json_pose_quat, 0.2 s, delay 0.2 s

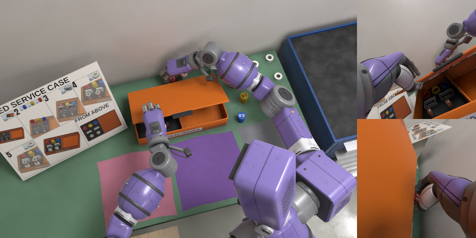R 726 -137 34, 23 9 -97, 54 81 21, 24, tips 15 26 124, 24 64 126, 6 66 125, -10 40 60. L 594 39 161, 57 -27 -78, -70 33 -63, 20, tips 15 -29 124, 21 -65 126, 4 -65 125, -12 -65 121. Base. Camera 114 297 1300, 33 -25 -91, -64 -77 -3
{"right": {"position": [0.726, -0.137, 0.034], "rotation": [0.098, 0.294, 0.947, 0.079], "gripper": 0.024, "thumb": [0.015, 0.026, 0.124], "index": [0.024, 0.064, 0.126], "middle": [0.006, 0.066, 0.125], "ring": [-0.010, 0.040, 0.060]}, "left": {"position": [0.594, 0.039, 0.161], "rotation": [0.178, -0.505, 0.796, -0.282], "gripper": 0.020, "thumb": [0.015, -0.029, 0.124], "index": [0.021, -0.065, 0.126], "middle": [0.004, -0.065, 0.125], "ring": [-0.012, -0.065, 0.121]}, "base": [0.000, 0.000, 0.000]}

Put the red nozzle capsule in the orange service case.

{"right": {"position": [0.726, -0.137, 0.048], "gripper": 0.009, "thumb": [0.017, 0.042, 0.120], "index": [0.023, 0.056, 0.123], "middle": [0.006, 0.059, 0.123], "ring": [-0.010, 0.041, 0.057]}, "left": {"position": [0.594, 0.039, 0.162], "gripper": 0.019, "thumb": [0.016, -0.031, 0.124], "index": [0.021, -0.064, 0.126], "middle": [0.004, -0.064, 0.125]}}
